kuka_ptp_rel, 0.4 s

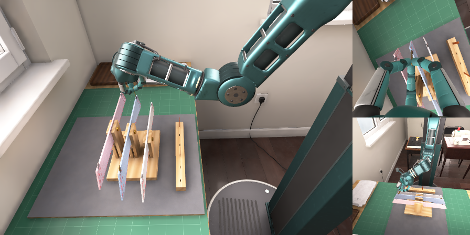R joints 1 22 89 -51 -73 -137, 565 -148 225, 11 -40 -91, -62 69 -38, 0, tips 0 -8 152, 8 5 152, -7 4 152. Torso joints 756. Base. Camera 327 457 649, 10 -73 -68, -99 -11 -4

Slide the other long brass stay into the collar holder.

PTP_REL {A1 0.89, A2 2.20, A3 -8.29, A4 -1.39, A5 1.81, A6 2.85}
GRIP(0.0)
